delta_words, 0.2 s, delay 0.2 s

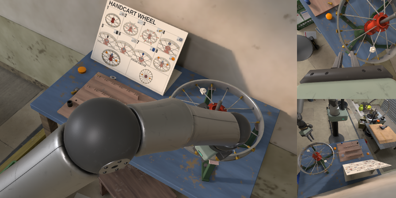R 233 730 458, 0 94 34, 81 -20 55, 24. Camera 916, 6 75 66, 100 -9 0

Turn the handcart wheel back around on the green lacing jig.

R right 14 away 10 tipnear 16 ccw 32 tipright 6
